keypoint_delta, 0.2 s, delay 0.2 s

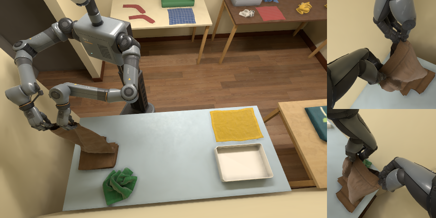R -665 845 346, 12 99 1, 38 -4 -92, 0, tips 16 46 120, 24 54 124, 6 54 124, -13 50 121. L -550 862 351, 12 99 1, 23 -4 97, 1, tips 14 -35 124, 24 -51 125, 6 -54 127, -13 -48 121. Base. Camera 1329, 0 88 47, 100 0 0

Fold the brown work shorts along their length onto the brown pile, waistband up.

R514466526498499501496500500t505522489i498483492m500493497r500501500 L513466522497500495498500504t507464483i498521489m500514493r500500500 B500500500
